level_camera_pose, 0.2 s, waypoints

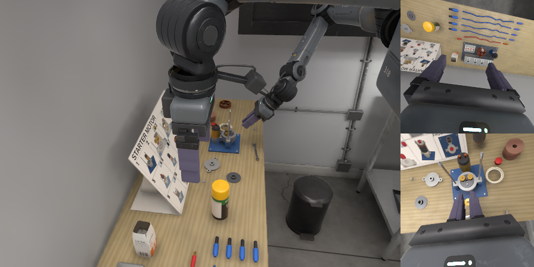R 171 682 965, -64 76 9, 14 0 99, 15. L -16 318 365, 0 100 0, -17 0 -99, 94. Base. Camera 797, -2 60 80, 100 3 0
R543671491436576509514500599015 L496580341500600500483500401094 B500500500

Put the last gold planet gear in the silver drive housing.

R537672492436577510515500599000 L496579341500600500483500401094
